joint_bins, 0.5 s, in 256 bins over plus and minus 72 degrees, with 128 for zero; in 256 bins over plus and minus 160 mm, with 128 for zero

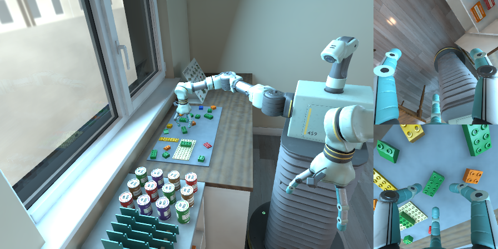R joints 91 134 -101 72 -116 96 -39, -85 -759 69, 0 1 -100, -61 79 0, 64, tips 0 -40 147, 35 20 147, -35 20 147. L joints 118 6 -99 72 -100 114 -63, 511 -15 320, 0 0 -100, 0 -100 0, 142, tips 0 82 147, 71 -41 147, -71 -41 147. Torso joints 316. Base. Camera 1050 -119 841, -75 -42 -51, -45 89 -7

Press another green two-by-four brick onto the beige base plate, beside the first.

128 128 128 129 128 127 129 114 128 128 128 128 128 128 128 128 128 128 128 128 128 128 128 128 255 128 128 128 128 128 128 128 128 128 128 128 128 128
